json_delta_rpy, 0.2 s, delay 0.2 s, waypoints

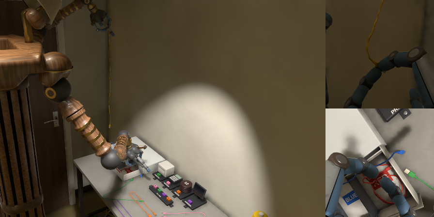R 655 -72 109, 41 4 -91, -90 -11 -41, 12, tips 0 -17 162, 144 0 159, 0 15 161, -143 0 160. L 725 533 976, 61 13 -78, -79 15 -60, 2, tips 0 12 163, 115 0 177, 0 -10 161, -115 0 177. Base. Camera -292 -1541 1277, 57 73 -38, 80 -60 6

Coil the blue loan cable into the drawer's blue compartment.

{"right": {"position": {"x": 0.7, "y": 4.9, "z": -0.5}, "rotation": {"roll": 0.2, "pitch": -1.3, "yaw": 0.0}, "grip": 0.07, "thumb": {"thumb_x": 0.0, "thumb_y": -0.6, "thumb_z": 0.9}, "index": {"index_x": 2.0, "index_y": 0.0, "index_z": -1.7}, "middle": {"middle_x": 0.0, "middle_y": 2.3, "middle_z": 1.7}, "ring": {"ring_x": -2.1, "ring_y": 0.0, "ring_z": -2.4}}, "left": {"position": {"x": 0.4, "y": -0.6, "z": 0.0}, "rotation": {"roll": -0.4, "pitch": -0.1, "yaw": 0.7}, "grip": 0.00, "thumb": {"thumb_x": 0.0, "thumb_y": -9.3, "thumb_z": -7.6}, "index": {"index_x": -0.1, "index_y": 0.0, "index_z": 0.1}, "middle": {"middle_x": 0.9, "middle_y": 11.3, "middle_z": -8.6}, "ring": {"ring_x": 0.1, "ring_y": 0.0, "ring_z": 0.1}}, "base": {"forward": 0.0, "left": 0.4, "turn_left": 0.0}}
